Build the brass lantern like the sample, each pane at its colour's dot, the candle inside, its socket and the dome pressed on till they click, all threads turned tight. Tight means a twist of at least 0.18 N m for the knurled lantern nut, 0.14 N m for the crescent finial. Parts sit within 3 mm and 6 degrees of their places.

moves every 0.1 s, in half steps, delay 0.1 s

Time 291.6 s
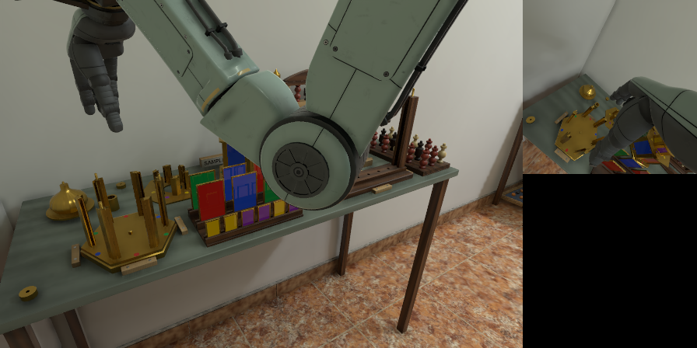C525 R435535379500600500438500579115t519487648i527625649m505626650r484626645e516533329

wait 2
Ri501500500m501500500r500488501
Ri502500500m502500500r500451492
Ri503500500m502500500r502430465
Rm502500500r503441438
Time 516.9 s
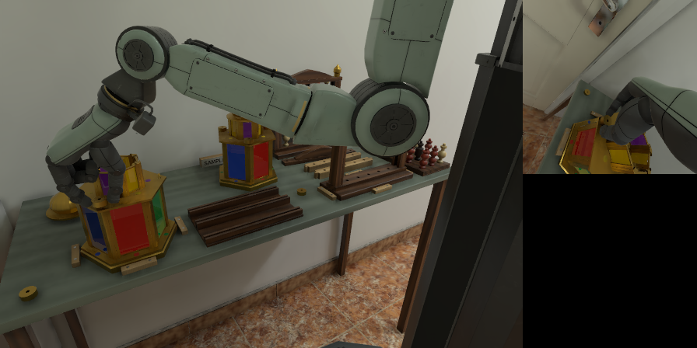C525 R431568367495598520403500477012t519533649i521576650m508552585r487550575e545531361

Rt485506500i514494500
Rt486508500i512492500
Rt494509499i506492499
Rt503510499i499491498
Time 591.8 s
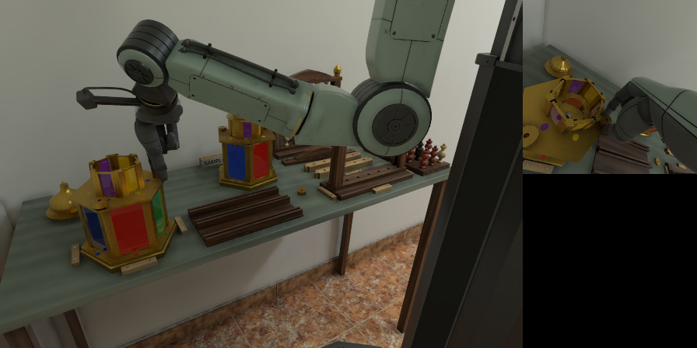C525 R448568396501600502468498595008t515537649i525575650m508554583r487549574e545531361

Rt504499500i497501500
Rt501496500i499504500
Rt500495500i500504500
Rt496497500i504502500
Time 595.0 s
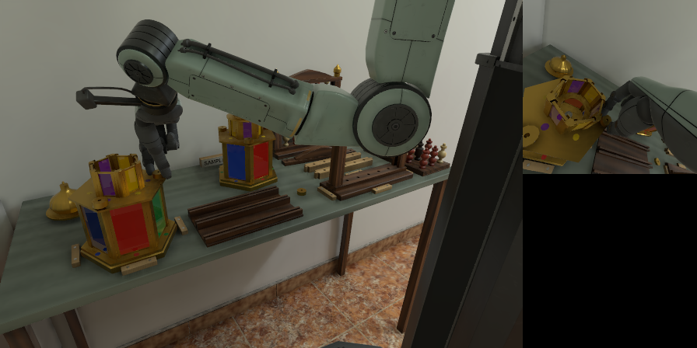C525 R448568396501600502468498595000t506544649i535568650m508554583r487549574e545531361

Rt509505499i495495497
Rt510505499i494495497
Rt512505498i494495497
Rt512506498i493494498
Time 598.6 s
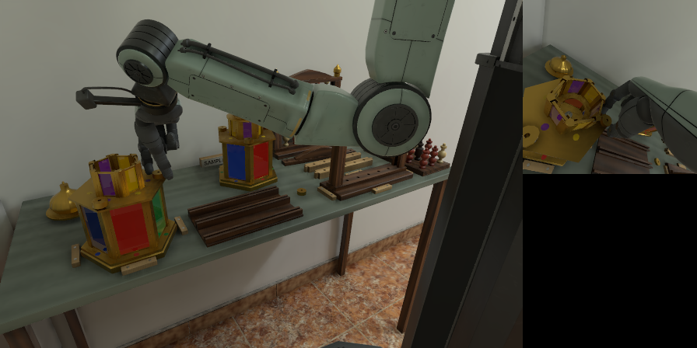C525 R448568396501600502468498595003t502541649i538571650m508554583r487549574e545531361

Rt509510499i494490498
Rt508505499i495494498
Rt509505499
Rt510504499i495495497
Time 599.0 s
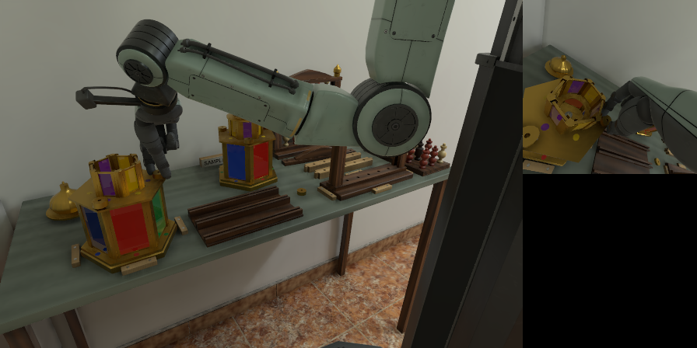C525 R448568395501600502468498595000t506544649i534569650m508554583r487549574e545531361

Rt511505498i495495497
Rt512506498i494495497
Rt512507498i494494497
Rt512508498i494493498
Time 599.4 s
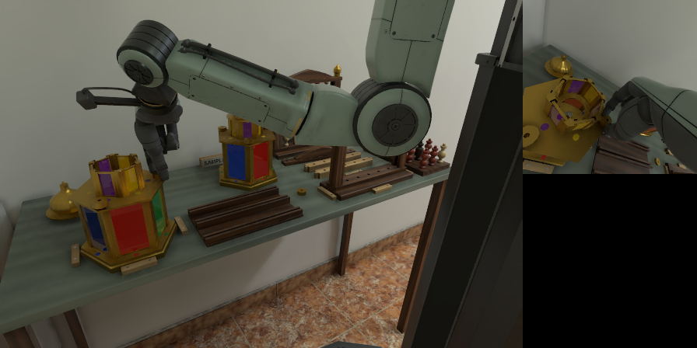C525 R448568396501600502468498595005t511539649i529573650m508554583r487549574e545531361

Ri495491497
Rt509510497
Rt504498500i498502500
Rt502496500i499505500
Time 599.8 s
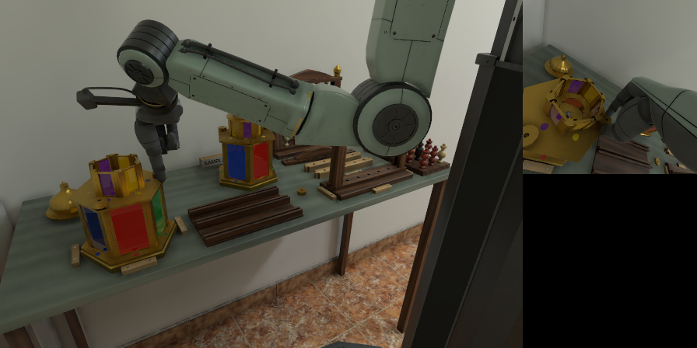C525 R448568396501600502468498595009t518536649i521576650m508554583r487549574e545531361

Rt500496500i501504500
Rt494499500i506502500
Rt487503500i512497500
Rt484507500i514493500
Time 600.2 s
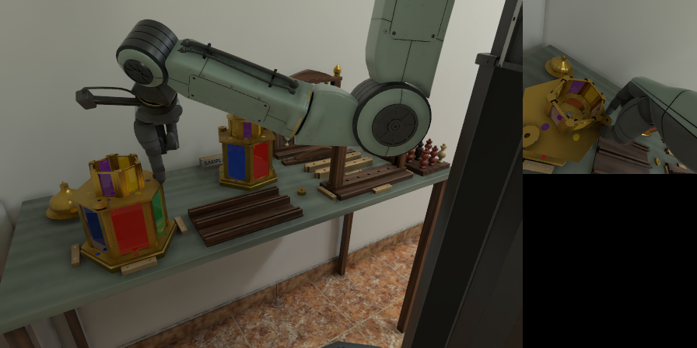C525 R448568395501600502468498595015t516533649i525580650m508554583r487549574e545531361

Rt489509499i511492499
Rt497509499i503492499
Rt505510499i497491498
Rt509510499i494489498
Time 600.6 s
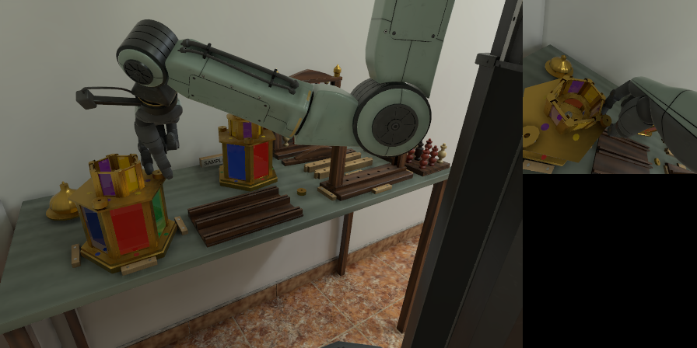C525 R448568396501600502468498595000t503542649i537570650m508554583r487549574e545531361

Rt509506500i495493499
Rt509505500
Rt510505499i495494497
Rt510506499i494494497
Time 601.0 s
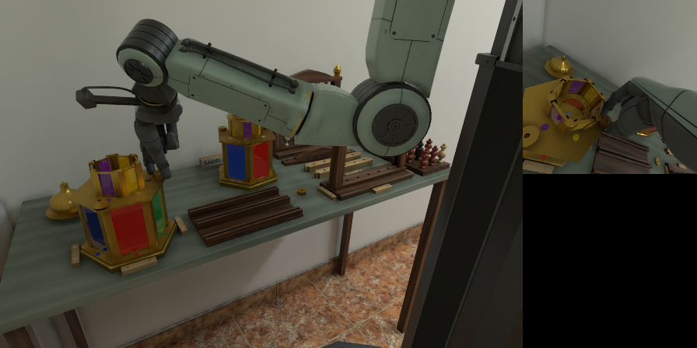C525 R448567396501600502468498595001t506542649i534570651m508554583r487549574e545531361

Rt511506498i493494497
Rt512507498i493493497
Rt512508497i494492497
Rt510509497i495491497
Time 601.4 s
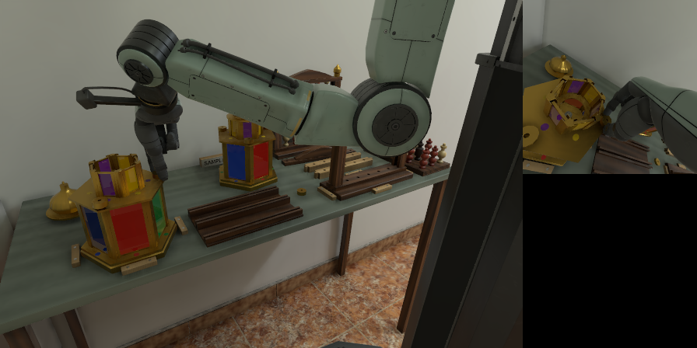C525 R448568396501600502468498595007t514538649i526574651m508554583r487549574e545531361

Rt508510497
Rt503499500i498501500
Rt501496500i499504500
Rt501495500i500505500
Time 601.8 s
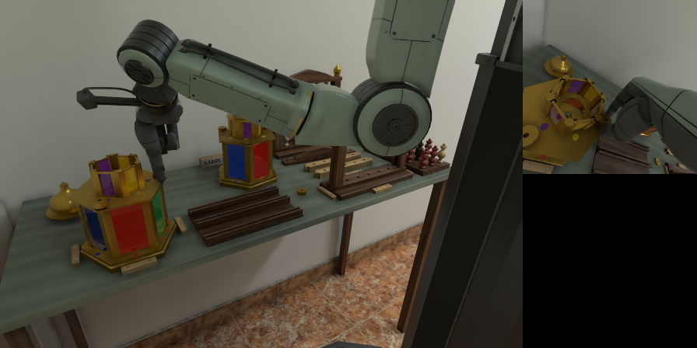C525 R448568396501600502468498595010t519536649i521576651m508554583r487549574e545531361

Rt497497500i504503500
Rt490501500i510500500
Rt484506500i514495500
Rt486508500i513492500
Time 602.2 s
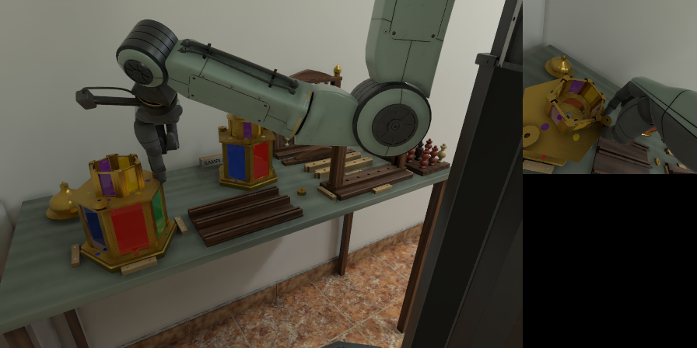C525 R448568395501600502468498595014t513533649i528579651m508554583r487549574e545531361

Rt493509499i506492499
Rt502510499i499491498
Rt508511499i494490498
Rt510507500
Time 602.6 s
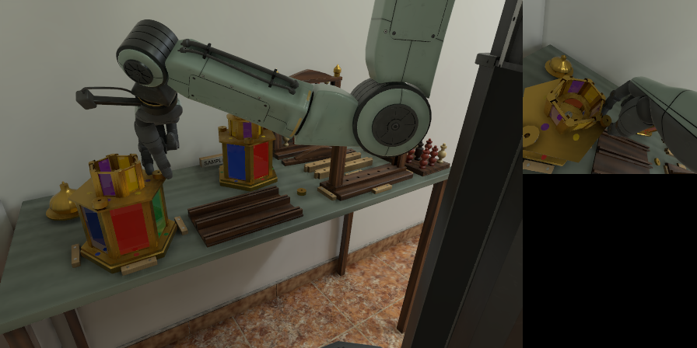C525 R448568396501600502468498595000t504544649i536569649m508554583r487549574e545531361

Rt509505500
Ri496494497
R500502500t510505499i495495497
Rt511505498i494495497
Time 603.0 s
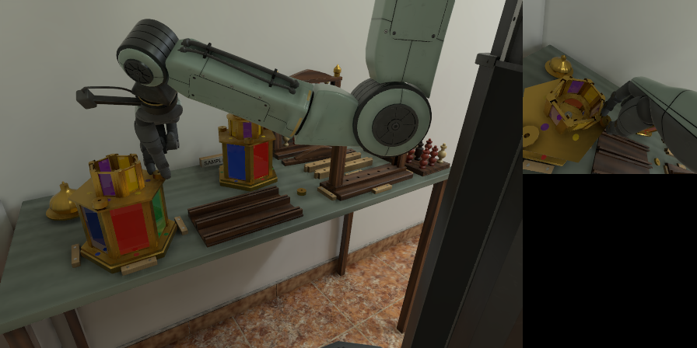C525 R448568396501600502468498595000t507543649i533570650m508554583r487549574e545531361

Rt512505498i493494498
Rt512506497i493493497
Rt511508497i494492497
Rt510509497i496491497
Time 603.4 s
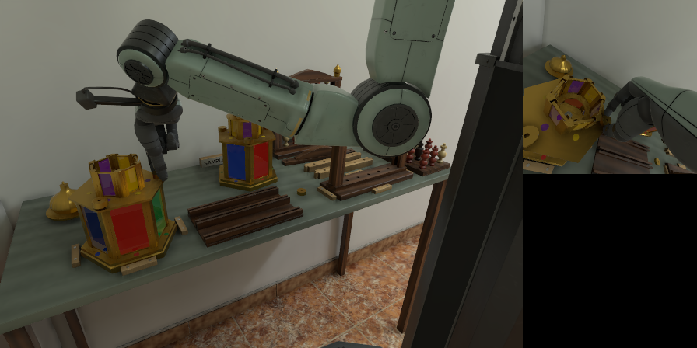C525 R448568396501600502468498595007t514538649i525574650m508554583r487549574e545531361

Rt505500500i497501500
Rt503498500i498503500
Rt502496500i499505500
Rt499497500i502504500
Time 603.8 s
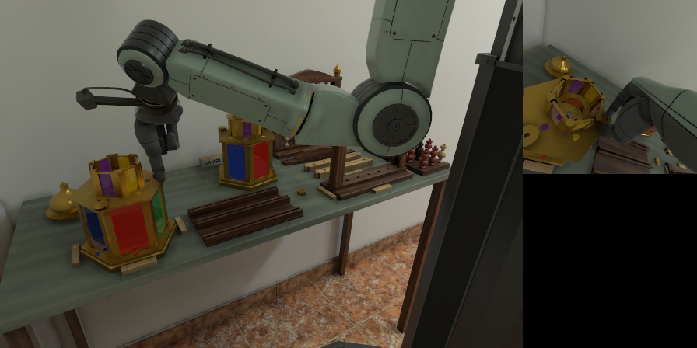C525 R448568396501600502468498595011t519535649i521577650m509554583r487549574e545531361

Rt492499500i508501500
Rt486504500i513496500
Rt485508500i514492500
Rt490509500i509492500
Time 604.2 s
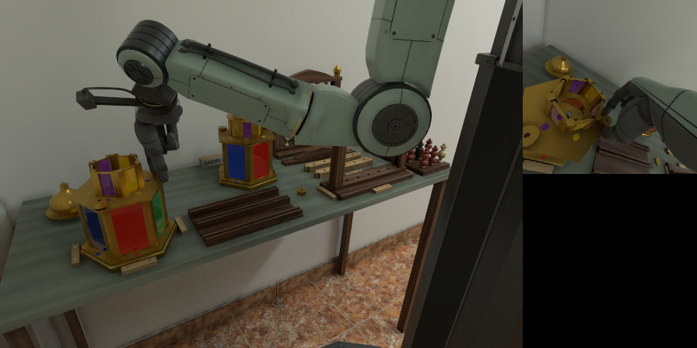C525 R448568396501600502468498595012t509535649i532577651m508554583r487549574e545531361

Rt499509500i502492499
Rt506510499i496490498
Rt509510499i494490497
Rt509506499i495493498
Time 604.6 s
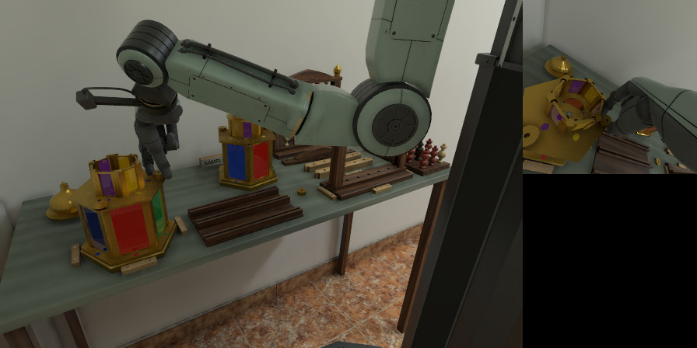C525 R448568396501600502468498595000t505544649i536569650m508554583r487549574e545531361

Ri496494498
Rt510505499i495494498
Rt511505499i494495497
Rt512505498i493495497
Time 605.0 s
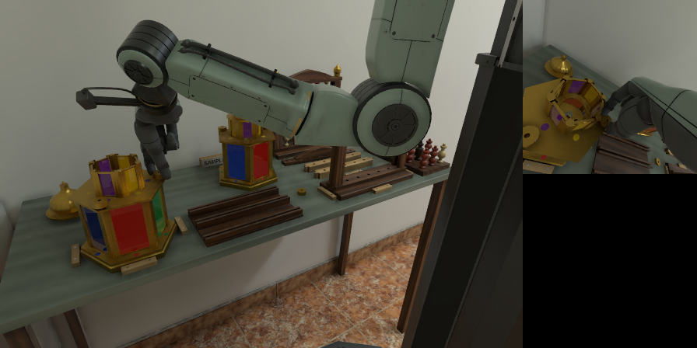C525 R448568396501600502468498595001t507542649i532570651m508554583r487549574e545531361

Rt513507498i494494497
Rt512508497i494492497
Rt511509497i495491497
Rt509510497
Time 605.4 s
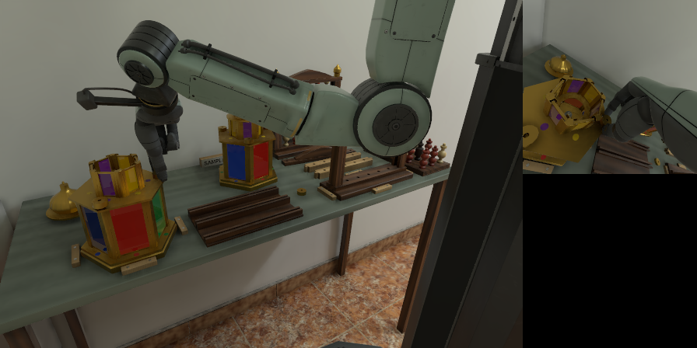C525 R448568396501600502468498595008t516537649i524575651m508554583r487549574e545531361

Rt503499500i498501500
Rt501496500i499504500
Rt500496500i501504500
Rt495498500i505502500
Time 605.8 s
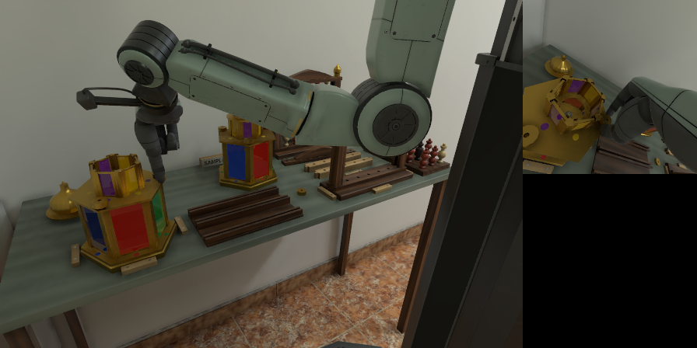C525 R448568396501600502468498595012t520534649i521578650m509554583r487549574e545531361

Rt488502500i511499500
Rt484506500i514494500
Rt487508500i512493500
Rt496509499i505492499
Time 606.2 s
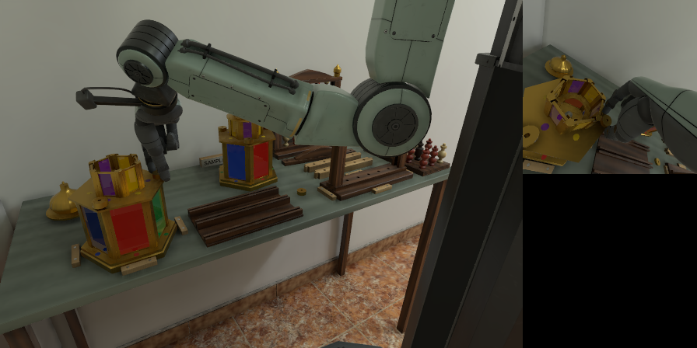C525 R448568396501600502468498595009t506536649i534576651m508554583r487549574e545531361

Rt504510499i498491498
Rt508511499i494489498
Rt509506500i495493498
Rt509505500i496494498
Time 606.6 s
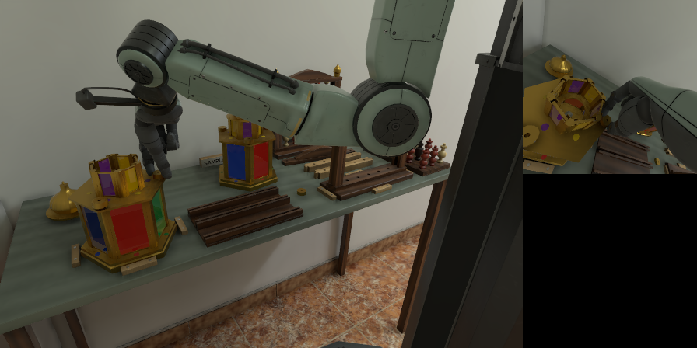C525 R448568395501600502468498595000t505544649i535568650m508554583r487549574e545531361

Rt510505499i496495497
Rt510505499i495495498
Rt511505498i494494497
Rt511506498i493494497
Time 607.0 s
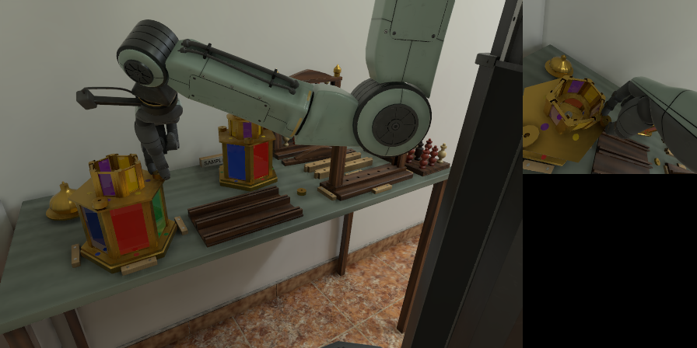C525 R448568396501600502468498595002t509541649i531572650m508554583r487549574e545531361

Rt512507497i494493497
Rt511508497i494492497
Rt511509498
Rt506499500i496501500
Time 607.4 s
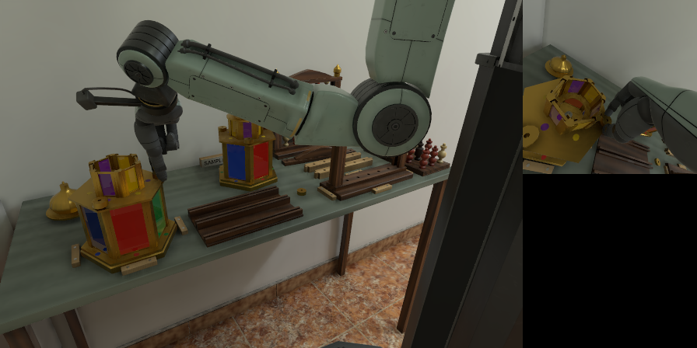C525 R448568396501600502468498595007t515538649i523574650m508554583r487549574e545531361

Rt505496500i499504500
Rt503495500i499505500
Rt498497500i503504500
Rt491500500i509500500
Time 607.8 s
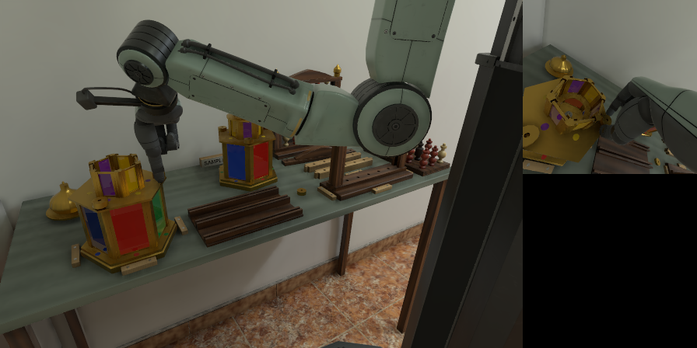C525 R448568395501600502468498595014t520533649i521579650m509554583r487549574e545531361

Rt486505500i514496500
Rt486508500i514492500
Rt492509500i508492500
Rt500509500i500491499
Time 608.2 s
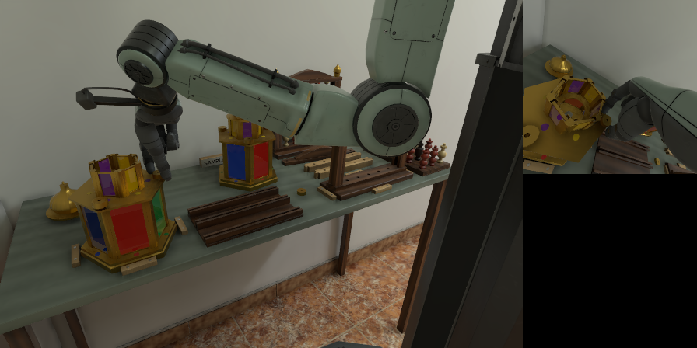C525 R448568396501600502468498595007t504538649i537574650m508554583r487549574e545531361

Rt507511499i495490498
Rt508510499i494490498
Rt508505499i495494498
Rt509504500
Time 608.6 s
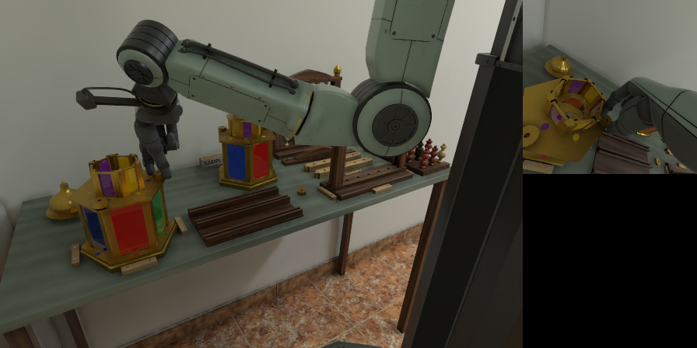C525 R448568395501600502468498595000t505545649i535568650m508554583r487549574e545531361

Rt510504499i495495497
Rt511505498i495495497
Rt512505498i494495497
Rt512506498i493494497
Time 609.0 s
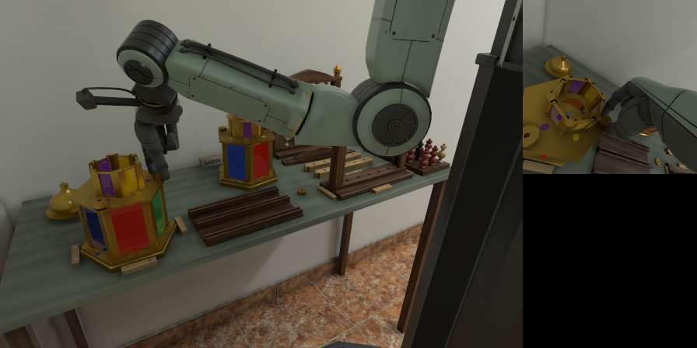C525 R448568396501600502468498595003t509541649i531572650m508554583r487549574e545531361

Rt512507498i493493498
Rt511509498i495492498
hold
Rt505498500i498503500
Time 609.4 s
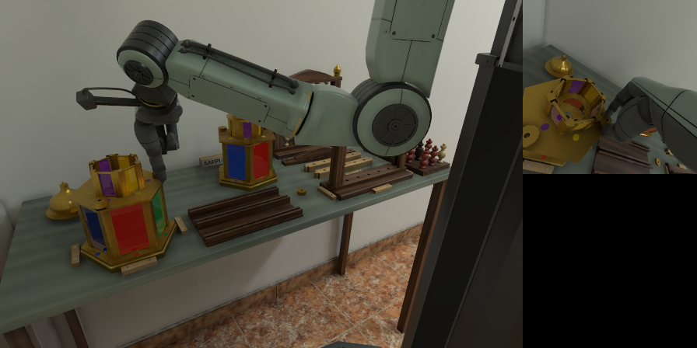C525 R448568396501600502468498595008t516538649i522575651m508554583r487549574e545531361

Rt504495500i499505500
Rt501495500i500505500
Rt494498500i506502500
Rt487503500i512497500
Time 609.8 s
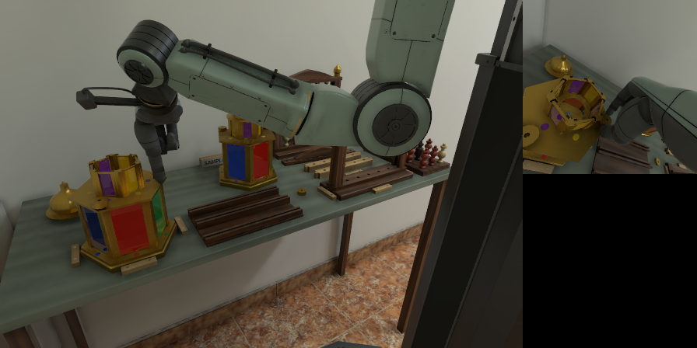C525 R448568396501600502468498595015t519533649i522580651m508554583r487549574e545531361

Rt485507500i515493500
Rt489509499i510492499
Rt497509500i503492499
Rt505510499i497491498
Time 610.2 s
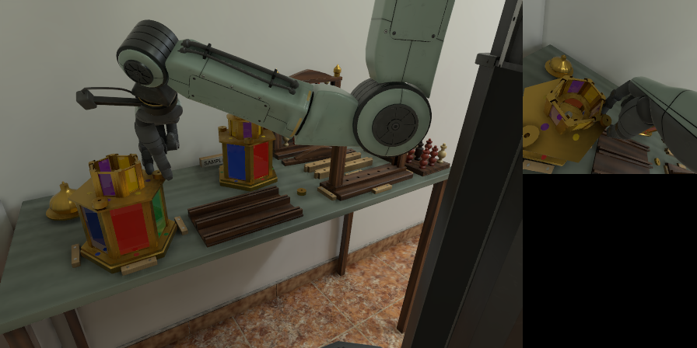C525 R448568396501600502468498595004t503540649i538572650m508554583r487549574e545531361

Rt508510499i494490498
Rt509506499i495493498
Rt509504500i496494498
Ri496495498
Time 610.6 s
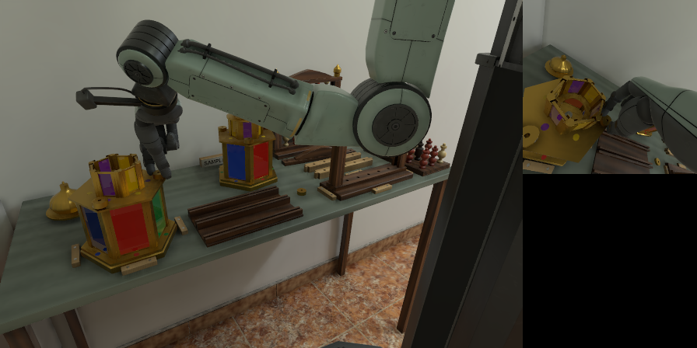C525 R448568395501600502468498595000t505544649i534569650m508554583r487549574e545531361

Rt511504499i495495498
Rt512504498i493495497
Rt513505498i493495497
Rt514506498i493494497
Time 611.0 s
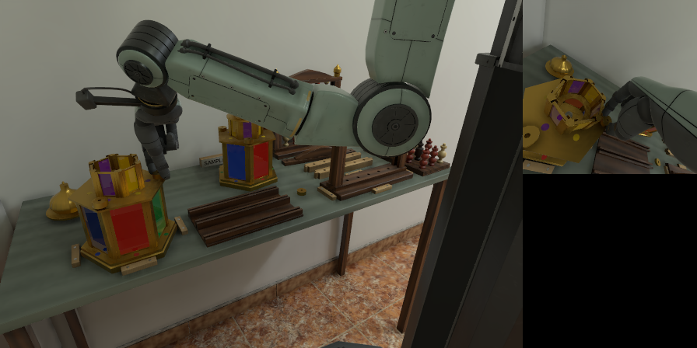C525 R448568396500600502468498595003t508541648i529572650m508554583r487549574e545531361

Rt514507498i495493497
Rt514508498i496492497
Rt510508499i498492498
Rt508502500i499498499
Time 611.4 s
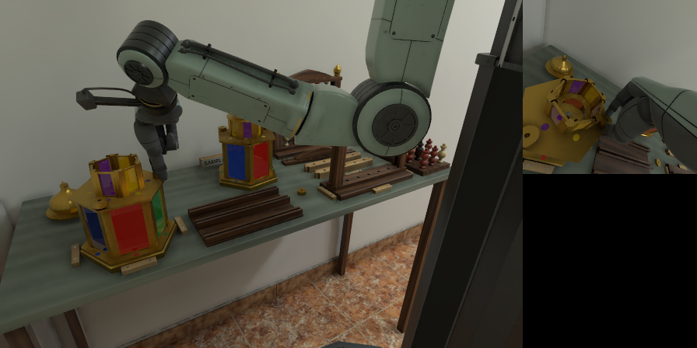C525 R448568396501600502467498595007t513538648i522574650m508554583r487549574e545531361

Rt507495500i499504500
Rt507494500i499505500
Rt504496500i499504500
hold
